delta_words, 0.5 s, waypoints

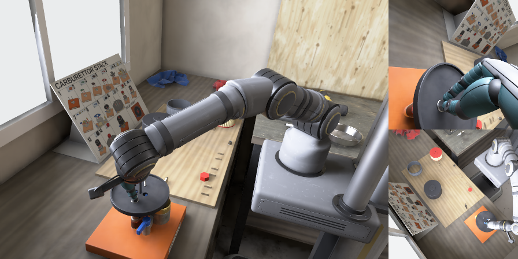R -102 455 482, 14 99 7, -42 0 91, 0, tips 9 33 104, 14 44 106, 5 37 59. Base. Camera 1430, 4 49 87, 100 -9 0

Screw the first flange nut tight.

R right 0 tipaway 0t504507498i501493497m500500499 B500500500
